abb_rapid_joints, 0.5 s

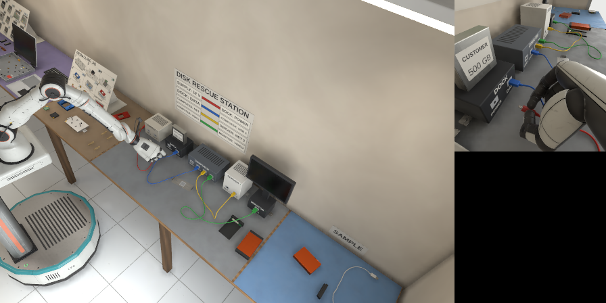R joints 30 45 101 47 -19 20, 701 -370 37, 51 10 -85, 18 -98 -1, 0, tips 24 52 154, 27 77 157, 9 64 89, -14 62 79, -31 59 72. Torso joints 564. Base. Camera -63 -1500 1550, 53 43 -73, 71 -70 11
MoveAbsJ [29.8,45.5,101.1,46.8,-19.0,20.2], vmax, fine, tool0;
g_MoveTo 0.0;
Set_thumb [24.4,52.4,154.2];
Set_index [26.5,77.1,157.0];
Set_middle [9.3,64.5,89.1];
Set_ring [-14.1,61.5,79.3];
Set_little [-31.2,59.3,72.1];
Set_torso [563.5];
Set_base [0.0,0.0,0.0];

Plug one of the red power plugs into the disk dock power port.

MoveAbsJ [28.4,47.8,97.9,52.0,-19.3,16.1], vmax, fine, tool0;
g_MoveTo 0.3;
Set_thumb [28.4,73.4,141.2];
Set_index [30.5,57.1,145.0];
Set_middle [9.3,64.5,87.2];
Set_ring [-15.1,62.5,77.3];
Set_little [-31.2,60.3,71.1];
Set_base [-0.1,0.0,0.0];
